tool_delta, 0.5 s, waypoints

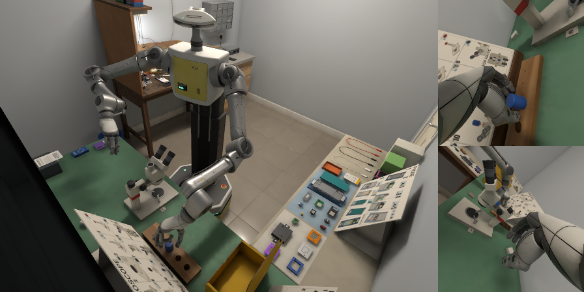R -463 754 874, -10 94 -33, 53 -23 -82, 41, tips 14 22 134, 26 79 135, 7 79 135, -11 44 71. L -137 900 489, -5 94 -35, 100 6 4, 47, tips 13 -19 134, 26 -82 135, 7 -82 135, -11 -43 71. Base. Camera 956, 4 62 78, 100 -7 0

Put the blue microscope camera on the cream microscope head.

R500500500500500500499t500500500i500500500m500501500r500500500 L502500503500500500485t502491500i500508500m500508500r500500499 B500500500
